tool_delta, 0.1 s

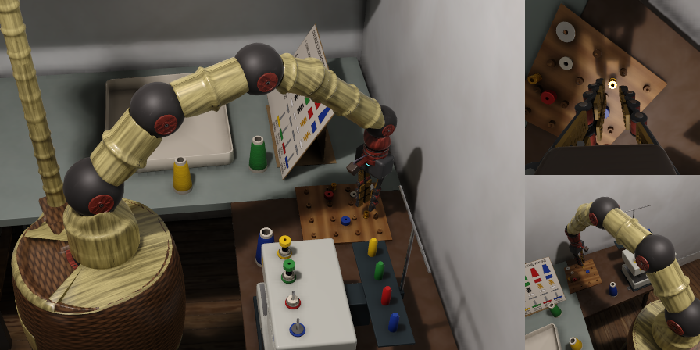R 288 1450 1436, -2 100 -1, 67 0 -74, 20. Base. Camera 1521, 0 69 73, 100 0 0

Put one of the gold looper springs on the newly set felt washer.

R502499517500501501500 B500500500
